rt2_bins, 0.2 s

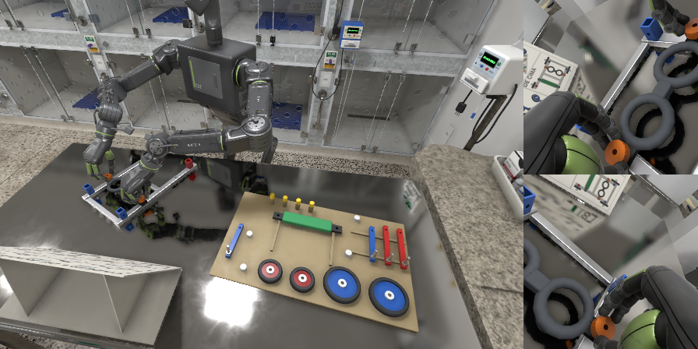R 573 -101 48, 5 1 -100, 100 8 5, 19, tips 15 30 124, 24 64 125, 6 65 125, -10 41 58, -21 40 53. L 580 90 44, 3 -1 -100, -87 49 -3, 19, tips 16 -29 124, 23 -65 125, 6 -63 125, -10 -40 59, -21 -40 53. Base. Camera 870 755 725, -61 -39 -69, -54 84 1

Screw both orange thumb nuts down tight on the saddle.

0 128 128 128 129 128 75 243 128 128 128 128 128 128 128 128 128 128 129 127 128 128 128 128 128 129 128 127 75 243 128 128 128 128 128 128 128 128 128 128 127 127 128 128 127 128 128 128
